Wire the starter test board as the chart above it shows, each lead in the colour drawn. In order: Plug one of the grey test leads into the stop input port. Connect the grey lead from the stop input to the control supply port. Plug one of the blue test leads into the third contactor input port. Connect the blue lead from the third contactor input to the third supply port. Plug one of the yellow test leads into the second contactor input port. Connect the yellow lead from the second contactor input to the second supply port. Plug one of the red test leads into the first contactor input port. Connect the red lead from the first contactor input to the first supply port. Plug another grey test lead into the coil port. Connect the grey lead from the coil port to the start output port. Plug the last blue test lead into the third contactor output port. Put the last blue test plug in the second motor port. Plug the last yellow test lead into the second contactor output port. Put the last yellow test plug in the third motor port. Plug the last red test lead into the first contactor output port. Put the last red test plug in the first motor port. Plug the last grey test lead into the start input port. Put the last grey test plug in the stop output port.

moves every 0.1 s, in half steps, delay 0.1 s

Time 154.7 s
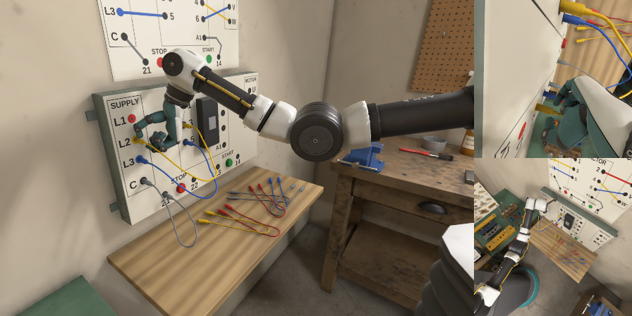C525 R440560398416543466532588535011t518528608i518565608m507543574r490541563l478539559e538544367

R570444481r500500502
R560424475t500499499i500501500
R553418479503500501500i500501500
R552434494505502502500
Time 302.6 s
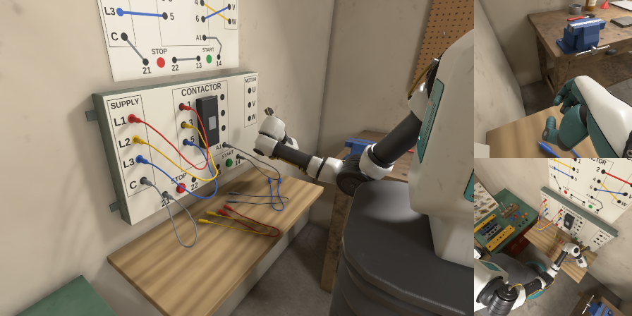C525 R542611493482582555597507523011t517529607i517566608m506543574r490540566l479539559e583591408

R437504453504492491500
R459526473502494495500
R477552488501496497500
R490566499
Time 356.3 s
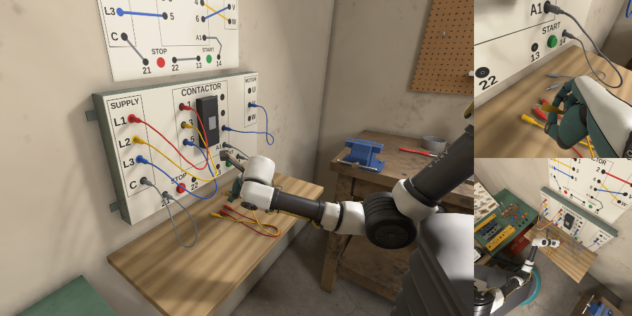C525 R493620429450586511526504596000t518537605i518560607m506545562r490543556l478542551e582595364

R498396501467494519500
R493392499465494520500t501508496i501492496
R493392499465494520500t501509495i502491495
R494392497465494520500t501511494i502489494
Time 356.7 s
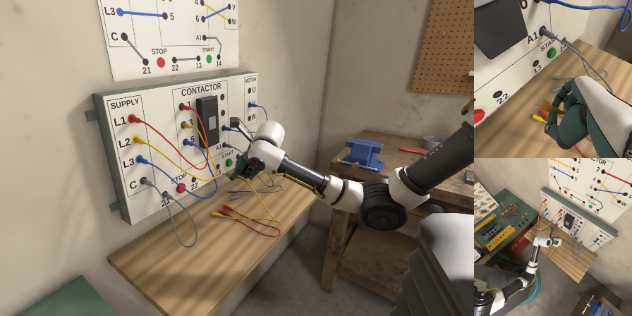C525 R493602429440579492522526594000t518537605i518560607m506545562r490543556l478542551e583591376

R494392497465494520500t501512493i502488493
R495394498465494520500t501513492i502487493
R495392498463494521500t502513492
R495394498463494521500t502514492
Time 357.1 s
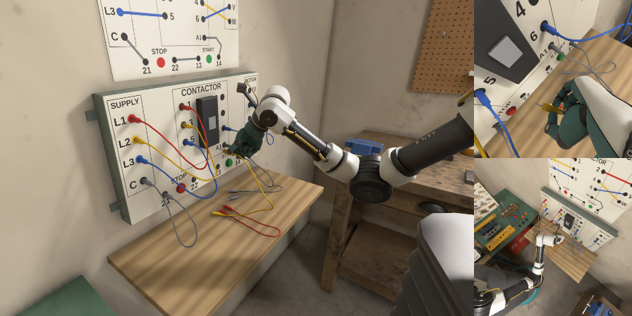C525 R491581428430566472513550586000t518538605i518559607m506545562r490543556l478542551e583582392

R495394498463494521500
R495394498465496520500
R494394497466496521500
R491394496464494522500
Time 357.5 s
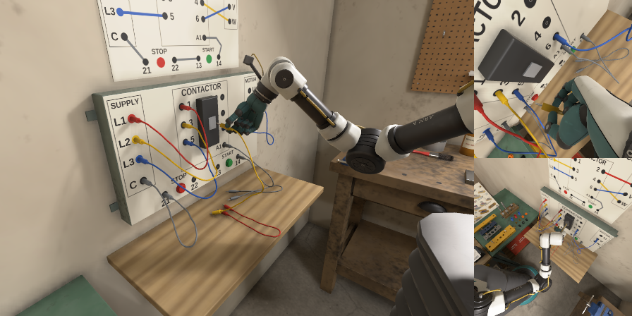C525 R490560428424547455501570571000t518538605i518559607m506545562r490543556l478542551e586570407

R492394498464494522500
R492394498463494521500
R486410487469496518500
R474434466477498513500t501512494i502488494
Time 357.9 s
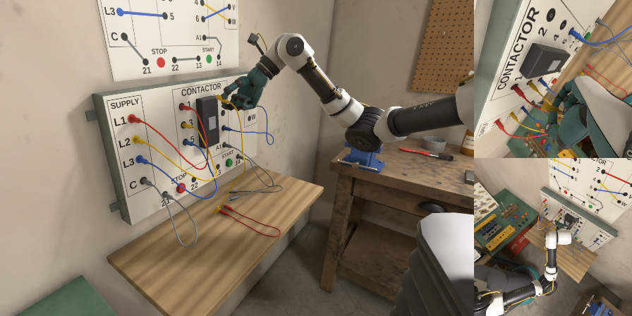C525 R488539427421523444488584552000t518538605i518559607m506545562r490543556l478542551e588558415

R465464451488498507500t502513492i503487493
R465482446496498505500t501509495i502491495
R467492450t501505497i500494497
R471496452
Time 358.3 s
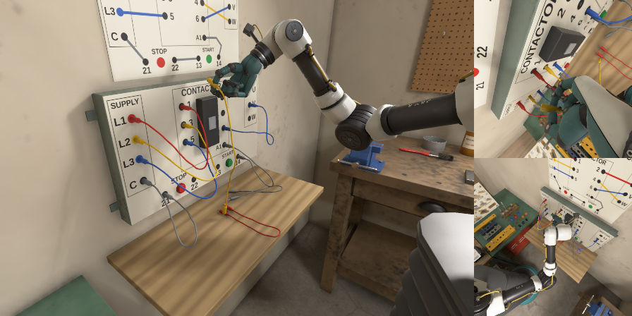C525 R482529419421512440481589543000t517538606i523559607m506545562r490543556l478542551e579557412

R471496452i499495498r499501500
R472498454
R478510462501502497500
R488532479501506493500
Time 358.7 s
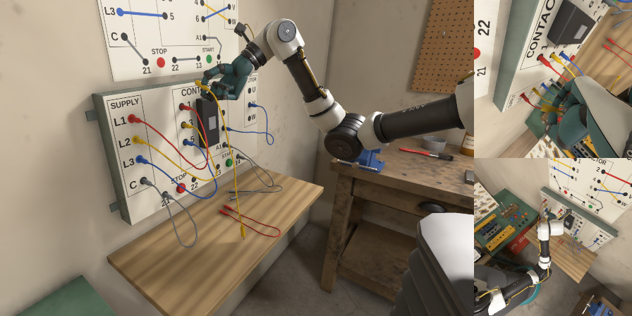C525 R476529410421512440481588543000t517537606i518559607m506545562r490543556l478542551e569561404

R498550492501508490500
R504558500500510488500
R511554507500508488500
R521546520500508488500
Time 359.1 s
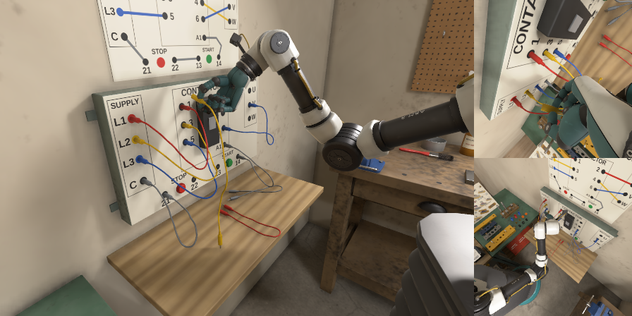C525 R474539408419517444488589544000t518537605i518559607m506545562r490543556l478542551e568566399

R536532544501508486500
R555516568503508485500
R567508586502508483500
R570502591500506484500
